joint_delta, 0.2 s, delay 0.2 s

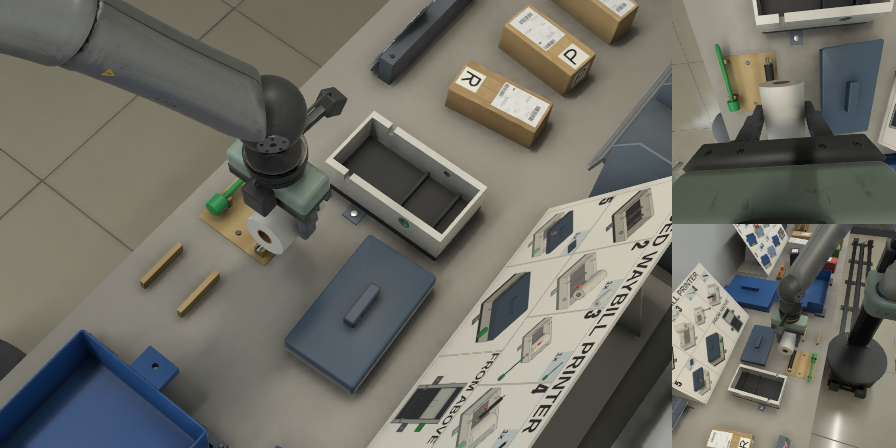R joints 54 33 10 104 -4 38 -43, 418 -377 102, 10 -3 -99, 0 -100 3, 55. Torso joints 471. Base. Camera -92 -783 1245, 41 27 -87, 62 -78 5

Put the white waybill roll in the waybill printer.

R448623484265485600530490 B500500500
